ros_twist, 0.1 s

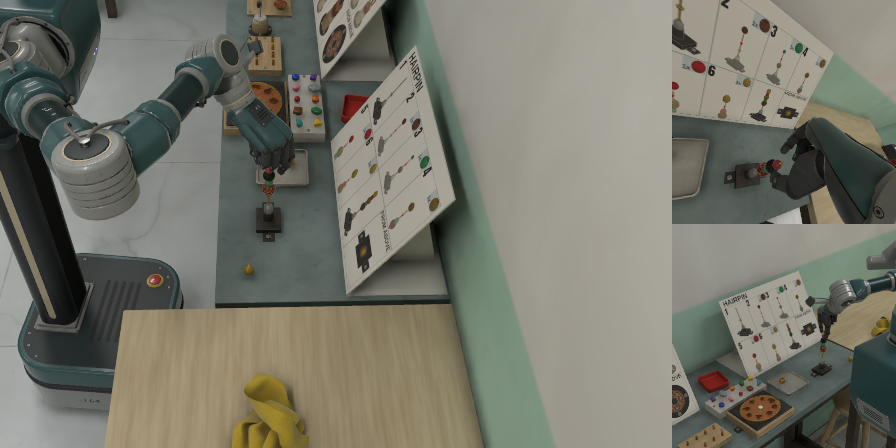R 477 -162 164, -1 0 -100, 90 -43 -1, 18, tips 15 24 124, 15 70 126, 6 44 74, -10 40 66, -21 40 59. Base. Camera 560 -1099 1069, 4 66 -75, 100 4 8

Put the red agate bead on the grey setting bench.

twist: {linear: {x: -0.005, y: 0.002, z: -0.012}, angular: {x: 0.00, y: 0.00, z: 0.00}}
gripper: {position: 0.017}
thumb: {thumb_x: 0.000, thumb_y: 0.000, thumb_z: 0.000}
index: {index_x: 0.000, index_y: 0.000, index_z: 0.000}
middle: {middle_x: 0.000, middle_y: 0.000, middle_z: 0.000}
ring: {ring_x: 0.000, ring_y: 0.000, ring_z: 0.000}
little: {little_x: 0.000, little_y: 0.000, little_z: 0.000}
cmd_vel: {linear: {x: 0.000, y: 0.000}, angular: {z: 0.00}}
